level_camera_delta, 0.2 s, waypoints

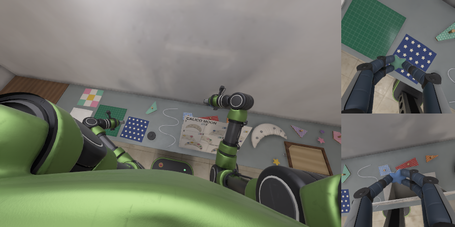R 254 650 377, 11 91 39, 96 0 -27, 16, tips 0 -19 145, 12 14 146, -12 13 146. L -370 813 311, -8 93 35, 97 0 23, 14, tips 0 16 145, 12 -15 146, -12 -15 146. Base. Head 11 64. Camera 985, 0 90 43, 100 0 0

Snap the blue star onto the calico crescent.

R500500500500500500485t500514496i500487494m500490496 L500500500500500500486t500487495i500514494m500511496 B488441500
